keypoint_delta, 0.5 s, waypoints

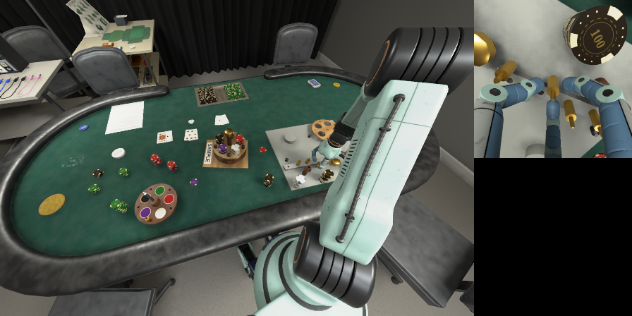R 410 660 425, 0 100 -1, -99 0 -15, 27, tips 0 -21 146, 18 11 147, -19 11 147. Base. Camera 1477, 0 83 56, 100 0 0

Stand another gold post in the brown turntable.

R500510500489499499510499502t500510501i495497500m509495500 B500500500
